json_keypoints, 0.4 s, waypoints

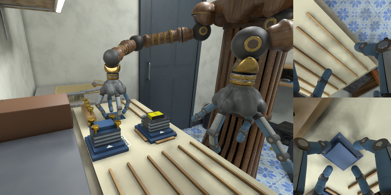R 743 -112 45, 0 0 -100, -100 -5 0, 82, tips 0 -51 179, 50 0 179, 0 51 179, -51 0 179. L 531 409 115, 0 0 -100, -100 -6 0, 88, tips 0 54 179, 146 0 158, 0 -54 179, -146 0 157. Camera 951 688 391, -42 -85 -31, -90 44 2
{"right": {"points": [742.9, -111.7, 164.8, 793.4, -109.0, 44.7, 692.0, -114.5, 44.9], "thumb": [0.0, -50.7, 178.9], "index": [50.3, 0.0, 179.0], "middle": [-0.3, 50.5, 178.8], "ring": [-50.7, 0.0, 178.8]}, "left": {"points": [530.7, 409.2, 234.6, 476.7, 405.5, 114.6, 584.9, 411.8, 114.6], "thumb": [0.0, 53.9, 178.6], "index": [145.9, 0.1, 157.5], "middle": [0.2, -54.0, 178.6], "ring": [-145.7, 0.1, 157.2]}}

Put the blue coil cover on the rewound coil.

{"right": {"points": [742.8, -111.7, 160.6, 793.1, -108.9, 40.6, 692.7, -114.3, 40.6], "thumb": [0.0, -49.2, 178.9], "index": [49.0, 0.0, 179.1], "middle": [-0.3, 49.2, 178.9], "ring": [-49.3, 0.0, 178.8]}, "left": {"points": [530.5, 409.2, 234.7, 476.6, 405.6, 114.7, 584.6, 411.9, 114.7], "thumb": [0.0, 54.6, 178.6], "index": [146.4, 0.1, 157.1], "middle": [0.2, -53.6, 178.8], "ring": [-145.5, 0.1, 157.9]}}
